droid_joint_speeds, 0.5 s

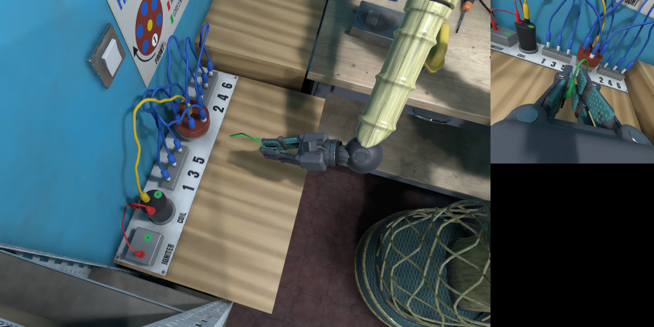R joints 121 32 42 124 23 70 124, 801 -135 154, 91 -9 -40, -10 -100 0, 11. Torso joints 583. Camera 827 220 953, 4 -36 -93, -99 -15 2

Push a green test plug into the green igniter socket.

[-0.25, -0.38, 0.05, -0.31, -0.45, 0.52, 0.25, 1.00, -0.001]
